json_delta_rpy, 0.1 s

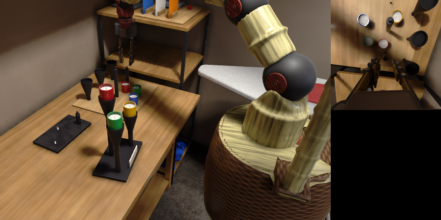R 706 -397 158, 0 1 -100, 99 12 0, 36. Base. Camera 141 703 728, 25 -78 -57, -94 -34 5

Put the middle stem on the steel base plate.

{"arm": {"position": {"x": 0.1, "y": 0.4, "z": -0.4}, "rotation": {"roll": 0.1, "pitch": 0.1, "yaw": 0.5}}}
